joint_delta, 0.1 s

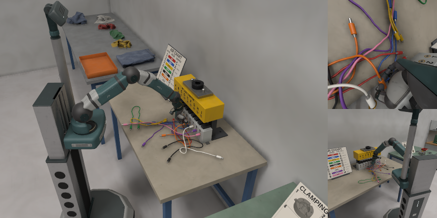R joints -26 56 79 26 -105, 663 249 868, 62 -34 -70, -34 69 -64, 3, tips 17 34 106, 19 58 108, 7 45 62. Torso joints 669. Base. Camera 516 -1315 2060, 0 83 -56, 100 0 -1

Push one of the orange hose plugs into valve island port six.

R501499507473510497t503509496i501490494m500500500 B500500500
